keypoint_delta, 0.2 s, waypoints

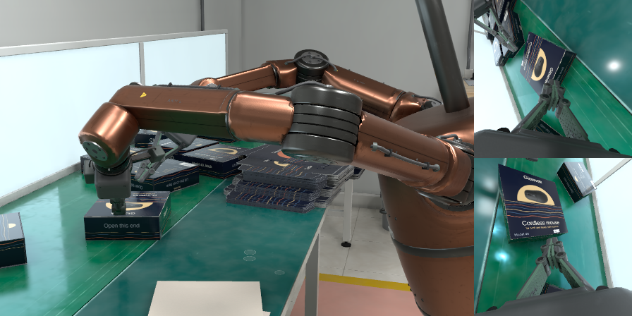R -234 377 1338, -58 69 -43, -77 -64 1, 0. L -242 376 1097, -11 71 70, 11 70 -70, 0. Camera 1244, 0 24 97, 100 1 0

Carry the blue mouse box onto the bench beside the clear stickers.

R500506499503501500496495500 L500505501
